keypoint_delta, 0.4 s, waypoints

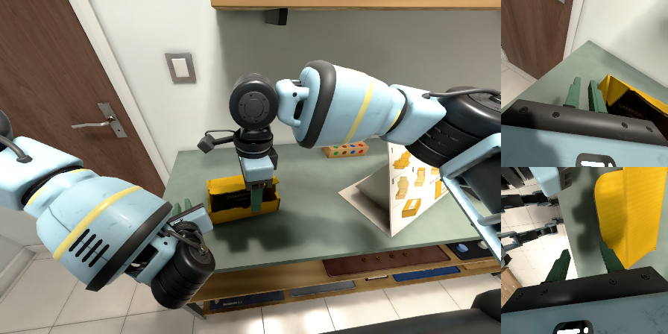R 5 303 240, 0 100 -8, -20 8 98, 56. L -179 373 260, -37 39 84, 88 -13 45, 16. Base. Head -7 42. Camera 487, 0 67 74, 100 0 0

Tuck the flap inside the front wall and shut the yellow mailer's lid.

R501516495502497490500501499 L433458563584575459587591462 B500500500
